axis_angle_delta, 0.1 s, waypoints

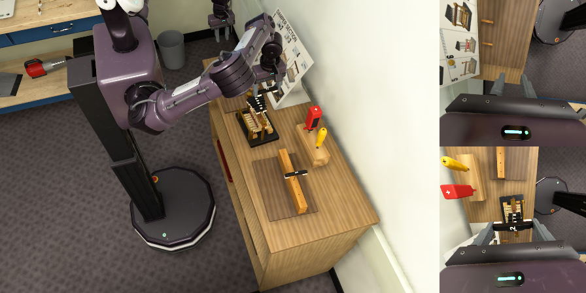R 506 -92 325, 0 -1 -100, -100 -4 0, 81. L 447 335 260, 0 0 -100, -100 -6 0, 33. Base. Camera 149 -869 1229, 11 54 -83, 96 -26 -4

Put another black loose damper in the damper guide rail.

right position: -0.3 3.6 0.4; rotation: -0.02 -0.01 1.00 0.7; gripper: 7.1
left position: 0.0 0.0 0.0; rotation: 0.09 -0.52 -0.85 0.6
base: -0.1 0.0 0.0
